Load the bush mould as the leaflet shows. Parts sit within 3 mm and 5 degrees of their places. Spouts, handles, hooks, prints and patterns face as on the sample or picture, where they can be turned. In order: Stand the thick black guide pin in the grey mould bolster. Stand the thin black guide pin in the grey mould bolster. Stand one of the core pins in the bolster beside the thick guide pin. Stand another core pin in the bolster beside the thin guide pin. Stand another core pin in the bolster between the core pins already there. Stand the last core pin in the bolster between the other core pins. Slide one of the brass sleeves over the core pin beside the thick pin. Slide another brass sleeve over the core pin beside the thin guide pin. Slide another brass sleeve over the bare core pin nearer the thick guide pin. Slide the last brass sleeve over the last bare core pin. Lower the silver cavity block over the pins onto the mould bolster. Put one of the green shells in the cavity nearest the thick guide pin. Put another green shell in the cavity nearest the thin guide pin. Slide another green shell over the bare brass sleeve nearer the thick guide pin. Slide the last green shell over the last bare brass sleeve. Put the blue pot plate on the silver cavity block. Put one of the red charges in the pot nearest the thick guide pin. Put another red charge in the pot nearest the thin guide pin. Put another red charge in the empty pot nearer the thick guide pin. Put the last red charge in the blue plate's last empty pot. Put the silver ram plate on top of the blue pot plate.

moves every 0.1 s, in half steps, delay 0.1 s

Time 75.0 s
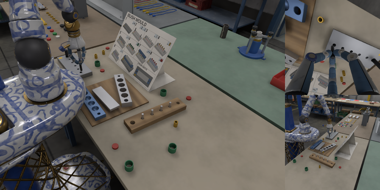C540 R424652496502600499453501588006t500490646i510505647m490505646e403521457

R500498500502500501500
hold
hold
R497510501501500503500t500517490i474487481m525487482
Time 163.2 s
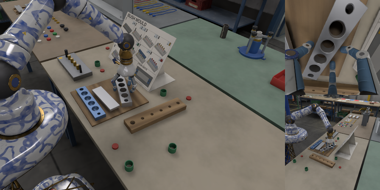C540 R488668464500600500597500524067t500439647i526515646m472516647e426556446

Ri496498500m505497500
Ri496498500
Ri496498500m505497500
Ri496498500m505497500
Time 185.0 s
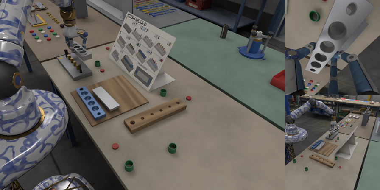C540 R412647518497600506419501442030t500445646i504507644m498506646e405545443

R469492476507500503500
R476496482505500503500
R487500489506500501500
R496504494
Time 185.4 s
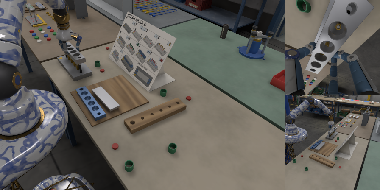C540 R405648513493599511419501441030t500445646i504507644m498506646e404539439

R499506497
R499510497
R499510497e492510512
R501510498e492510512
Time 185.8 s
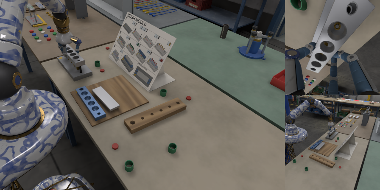C540 R404652513492599512419501441030t500445646i504507644m498506646e404541440

R501510498e495510511
R502512496e497510510
R500510496e498508508
R500510496e496510509
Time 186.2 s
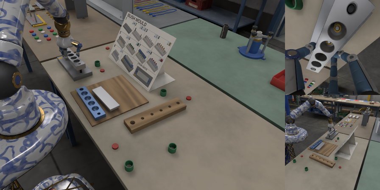C540 R404657513492599512419500441030t500445646i505507644m498506646e404544443

R501510498e496510509
R501506498e496508509
R499500497e497504505
Re497502501
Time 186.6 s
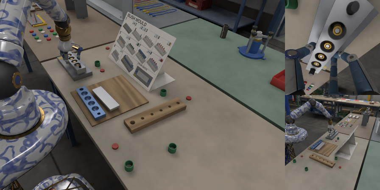C540 R404662513492599512419500441030t500445646i505507644m498506646e404546444

hold
hold
hold
R501498498500500500500t500523497i480486484m521485482
R501494498t500501500i499500500m501500500
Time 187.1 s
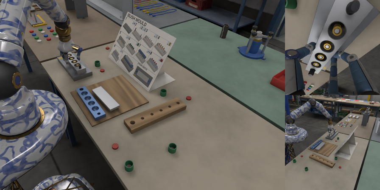C540 R404663513492599512419501441030t500445646i505506644m498506646e404546444

Rt500499500i501500500m500501500
R501492498t500499500i501500500m499500499
Rt500499500i501500499m499500499
R501496498t500498500i501500499m499500499
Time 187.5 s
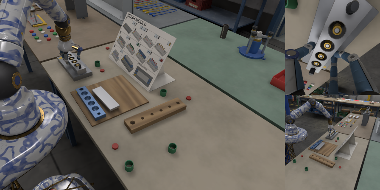C540 R404662513491599512419500441035t500443646i507508646m496508647e405546444

R501486498t500492500i512505500m490504499
R501474498t500489500i521509501m481507500
R506462501498502499500t500493500i525511501m477509500
R515458505496504498500t500499500i522511501m478510500
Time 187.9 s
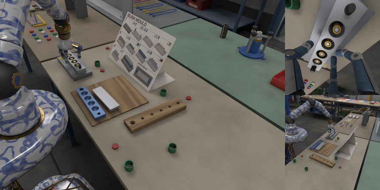C540 R404660513492599512419501441046t500437646i513510645m490510646e405544443

R535472510496506498500t500503500m482509500e500498500
R556488518495510497500t500504500e508514511
R575500525493514497500t500505500i503501500
R587504526493516497500t500505500
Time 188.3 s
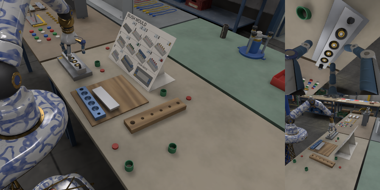C540 R410653514494599510417501445084t500434646i537522646m465521646e405544443

R591506528493516497500t500505500i501500500
R589508527492516494500t500504500m499500500
R579514525494514495500t500504500
R562518519495510497500t500504500
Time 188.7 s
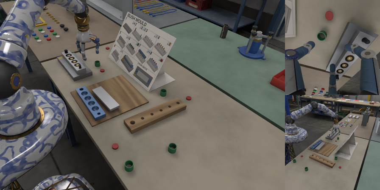C540 R431654521498600504410500456083t500441646i539522646m461523646e413555449

R540520510496506498500t500505500
R522518506t500505500
R507510503501502498500t500505500
R502502501t500504500
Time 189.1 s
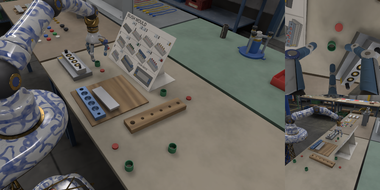C540 R441659524499600501408500461080t500446646i539523646m461523646e419565452

Rt500504500
Rt500505500
hold
hold
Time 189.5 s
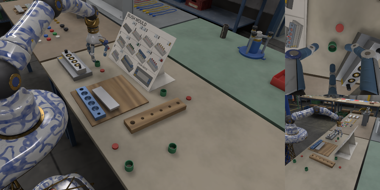C540 R441659524500600501408500462076t500452646i539523646m461523646e418565452

R499500502
hold
hold
R500498500
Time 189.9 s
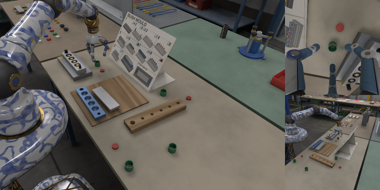C540 R441659524500600501408500462075t500454646i539523646m461523646e418565452

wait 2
R502510501t500505500i495497500m505497500
R502522501499500502500t500511500i490494500m510494500
R500532500t500512500i490494500m510494500
R500536500t500504499i495497499m505497499
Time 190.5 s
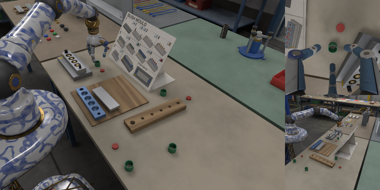C540 R441661525500600501408500462065t500459646i535520647m465520647e419567452

R500532500t500516496i480489493m520488493
R500524500498500499500t500503500i498499500m502499500
R500512500t500512497i485491495m515491495
Rt500495502i507504503m493504503
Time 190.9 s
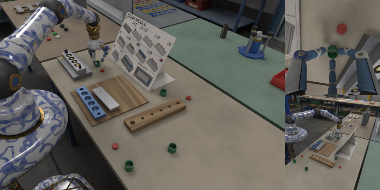C540 R441668524499600500408499462034t500473644i520512643m479512644e420572454

hold
Ri510506503m490506503
Rt500501501i500500501m501500501
Rt500504500
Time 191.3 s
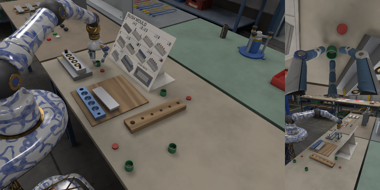C540 R441669525500600499408499462045t500469646i526515646m474515646e420573454

Rt500505500i496498500
Rt500505500i496498500m504497500
Rt500505500i496498500m504497500
Rt500505500i496498500m504497500
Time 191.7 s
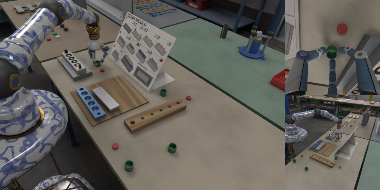C540 R441669525500600500408499462038t500473646i524514646m477514647e420573454

Rt500505500i496498500m504498500
Rt500502500i496498500m505498500
Rt500499500i499499500m500500499
Rt500505498i495497498m505496497
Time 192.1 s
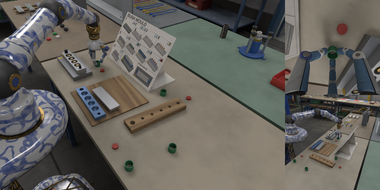C540 R441669525500600500408499462029t500478647i520512647m481512647e420573454

Rt500510496i490494495m510493495
Rt500513495i486492493m514491493
R500498500t500511495
R500486500i488493494
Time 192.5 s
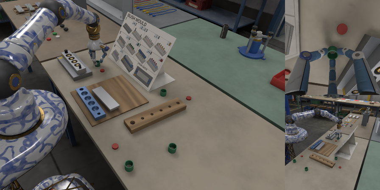C540 R441669525500600499408499462027t500479646i518511646m481511646e420573454

R500472500
R493458501
R481448502500496500500
R456454503500490500500e469468494
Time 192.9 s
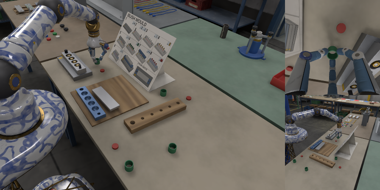C540 R441665525500600500408500462026t500479646i518511646m481511646e419569453

R429464508500484500500
R413470511500480500500
R405472512500480500500
R405476512500480500500
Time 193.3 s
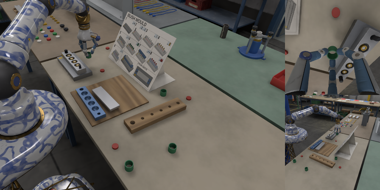C540 R427655527500600500413500452026t500479646i518511646m481511646e411563452

R405478512500480500500
R415484510500482500500
R429492508500484500500
R450502507501490503500
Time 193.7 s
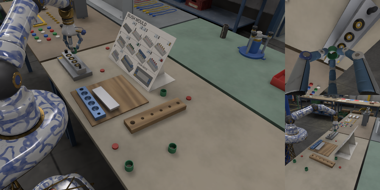C540 R409650529500600500420500440026t500479646i518511646m481511646e402562452

R471508504501496503500
R488506501
hold
hold
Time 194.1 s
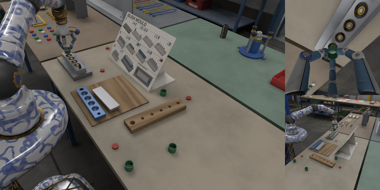C540 R399651530499600500424500435026t500479646i518511646m481511646e399563452

hold
R500500500
R500502500
R503510499
R504518497
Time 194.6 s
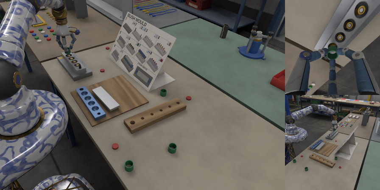C540 R399652530499600500424500435026t500479646i518511646m481511646e399563453

R501524498
R501524498
R501522498
R501518498
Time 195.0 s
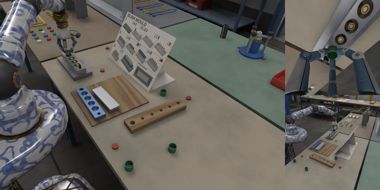C540 R399656530499600500424500435026t500479646i518511646m481511646e399565453

R500510500
hold
hold
hold
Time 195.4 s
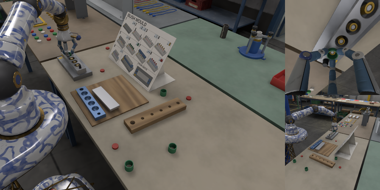C540 R400659530499600500424500435026t500479646i518511646m481511646e399567454

Rt500505498i494496497m507495497
R500496500t500499500i499500500m501500500
Ri501500500m499501500
R500494500t500499500i501501500m499501500
R501482498t500498500i502501500m498501500
R504470495t500497500i502501500m498501500
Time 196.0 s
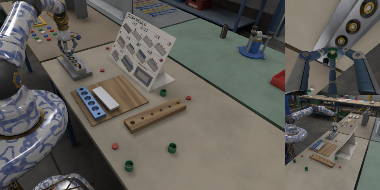C540 R399658530499600501424500435030t500477646i520512646m480512647e399567454

R517466484500506500500t500492500i507504500m493504500
R534464472500514500500e502448481
R557472456498522499500
R574480443498530499500t500498500i503501500
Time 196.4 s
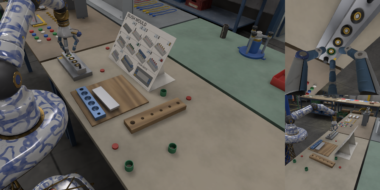C540 R403651527499600501420500439043t500470647i525515646m475515647e400558451

R584484436500534500500
R588484433500534500500
R588486433498534499500
R588486436498534499500e525462472
